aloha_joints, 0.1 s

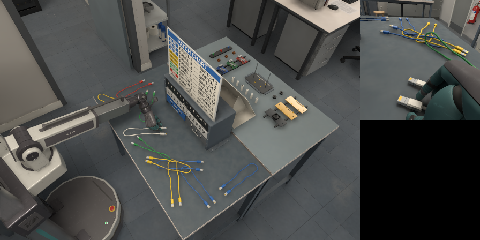R joints 8 77 187 -48 -83 147, 698 -251 14, 37 -38 -85, -71 -70 0, 9, tips 16 28 122, 16 67 123, 6 36 87, -9 31 78, -18 32 70. Torso joints 704. Base. Camera 62 -990 1400, 44 40 -80, 67 -74 0
[0.136, 1.346, 0.187, -0.838, -1.451, 2.574, 0.10, 0.016, 0.028, 0.122, 0.016, 0.067, 0.123, 0.006, 0.036, 0.087, -0.009, 0.031, 0.078, -0.018, 0.032, 0.070, 0.704, 0.000, 0.000, 0.000]

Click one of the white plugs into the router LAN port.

[0.137, 1.343, 0.188, -0.837, -1.449, 2.574, 0.05, 0.015, 0.032, 0.122, 0.015, 0.066, 0.123, 0.006, 0.036, 0.087, -0.009, 0.031, 0.078, -0.018, 0.032, 0.071, 0.704, 0.000, 0.000, 0.000]
